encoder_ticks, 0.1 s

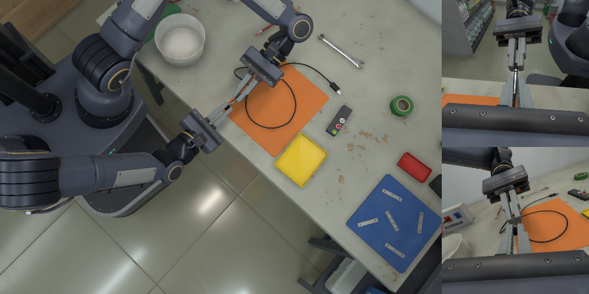R joints -48 69 1 89 116 46 40, 314 381 919, -13 97 -21, 97 7 -25, 7. L joints -85 -43 -124 85 2 93 56, 308 432 920, 11 -89 -45, -99 -13 1, 7. Torso joints 465. Camera 512 182 1760, -15 14 -98, 64 77 2
1496,2837,2058,3065,3373,2569,2500,7,1085,1562,638,3013,2071,3109,2685,7,465

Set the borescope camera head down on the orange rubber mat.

1446,2836,1992,3069,3400,2604,2221,0,1085,1561,639,3012,2072,3110,2685,0,465
